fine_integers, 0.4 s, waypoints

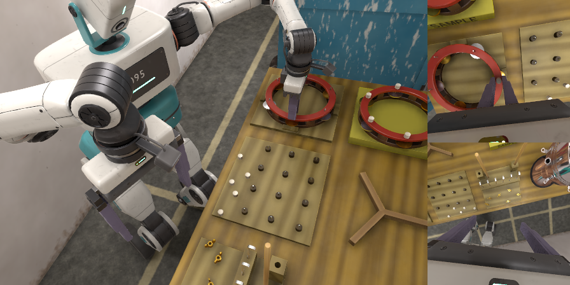R 470 -200 318, 0 0 -100, 0 -100 0, 128. L 395 352 62, 0 0 -100, 37 -93 0, 20. Base. Camera 782 -298 820, -50 41 -76, 72 69 -11
47007,-19996,31807,-31409,22,0,12800,39455,35185,6212,-30859,-5866,10,2009,0,0,0

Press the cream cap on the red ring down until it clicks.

47005,-19999,31808,-31409,22,-1,12800,39463,35164,7587,-30858,-5857,29,2009,1,2,2
